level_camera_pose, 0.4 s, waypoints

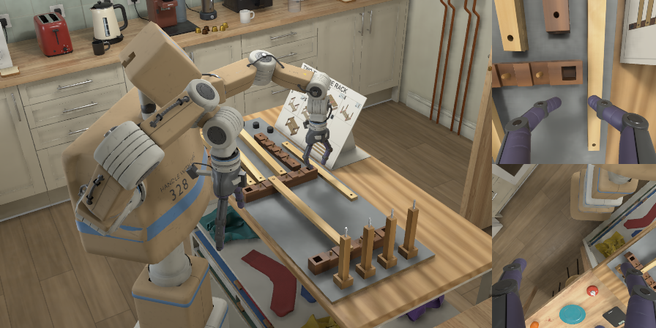R -70 752 967, 0 100 0, 29 0 96, 126, tips 0 -74 146, 0 74 147. L 202 1072 1702, 0 100 0, 88 0 47, 36, tips 0 27 146, 0 -25 147. Base. Camera 1161, -3 53 85, 100 5 0
R482688492500600500529500596126t500500500i500500500 L551768675500600500588500547036t500500500i500500500 B500500500

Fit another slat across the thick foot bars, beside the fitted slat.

L551769696500600500588500547040t500502500i500497500
